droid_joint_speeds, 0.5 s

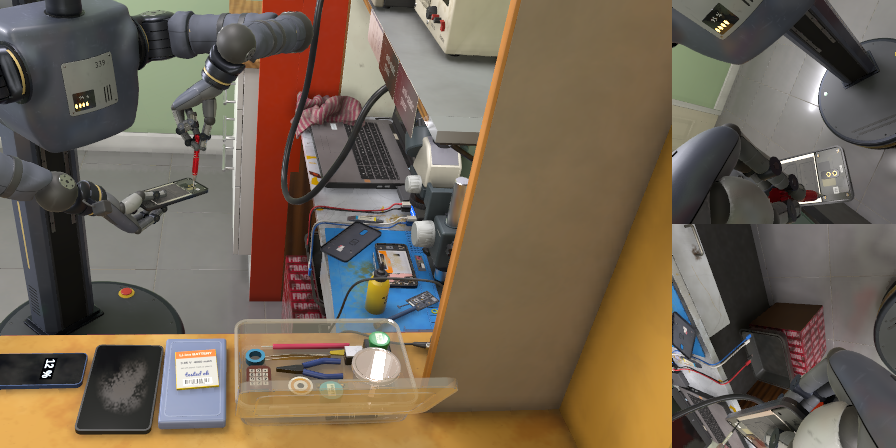R joints 114 55 -143 131 15 5 -134, 396 -48 921, 5 99 9, 21 8 -98, 1, tips 15 37 124, 20 54 125, 4 53 125, -11 49 120, -27 49 109. L joints 102 29 -82 101 127 -88 -89, 416 35 1029, 27 -14 -95, 92 34 21, 0, tips 14 -41 124, 25 -52 126, 6 -49 124, -10 -42 58, -22 -41 52. Torso joints 612. Camera 1371 -853 1711, -47 69 -55, 78 61 10

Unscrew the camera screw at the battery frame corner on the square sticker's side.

[0.00, 0.00, 0.00, 0.00, 0.00, 0.00, 0.00, 1.00, 0.000, 0.000, 0.000, 0.000, 0.000, 0.000, 0.000, 0.000, 0.000, 0.000, 0.000, 0.000, 0.000, 0.000, 0.000, 0.01, 0.00, 0.01, -0.01, 0.01, -0.02, 0.00, 1.00, 0.000, 0.000, 0.000, 0.000, 0.000, 0.000, 0.000, 0.000, 0.000, 0.000, 0.000, 0.000, -0.001, 0.002, 0.002, 0.000]
